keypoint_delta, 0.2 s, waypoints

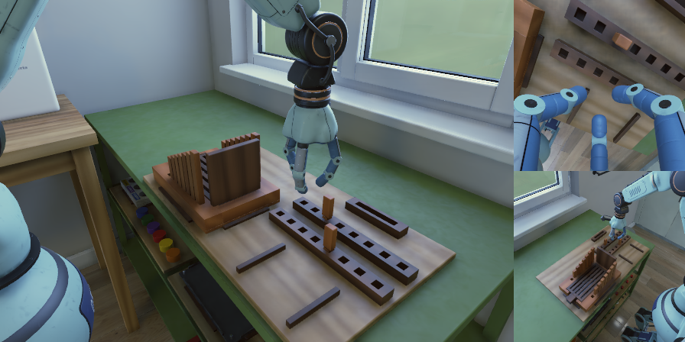R 87 316 546, 0 100 1, 58 1 -82, 32, tips 0 -24 147, 21 12 147, -21 12 146. Base. Camera 466, -1 47 88, 100 2 0

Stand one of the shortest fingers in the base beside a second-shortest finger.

R520522469498500501504500494t500500500i500500500m500500500
